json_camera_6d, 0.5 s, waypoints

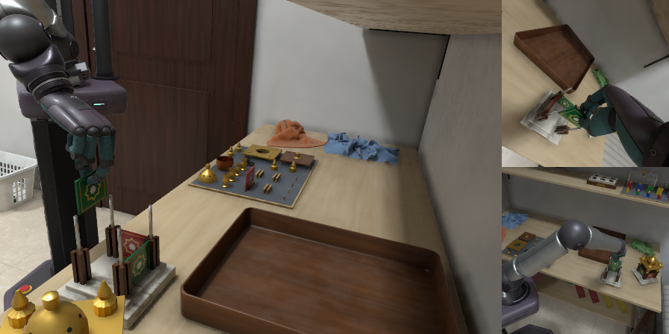R -265 14 596, -9 97 21, 96 14 -24, 0, tips 14 39 124, 24 54 125, 6 54 125, -11 43 56, -22 42 51. Camera 472, 8 -93 -37
{"arm": {"position": [-0.265, 0.014, 0.596], "rotation": [0.267, -0.177, 0.947, 0.960, 0.140, -0.244], "gripper": 0.000, "thumb": [0.014, 0.039, 0.124], "index": [0.024, 0.054, 0.125], "middle": [0.006, 0.054, 0.125], "ring": [-0.011, 0.043, 0.056], "little": [-0.022, 0.042, 0.051]}}

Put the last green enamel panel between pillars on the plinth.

{"arm": {"position": [-0.269, 0.068, 0.617], "rotation": [0.267, -0.175, 0.948, 0.959, 0.140, -0.245], "gripper": 0.000, "thumb": [0.015, 0.046, 0.121], "index": [0.023, 0.049, 0.123], "middle": [0.006, 0.051, 0.123], "ring": [-0.011, 0.043, 0.055], "little": [-0.021, 0.041, 0.052]}}
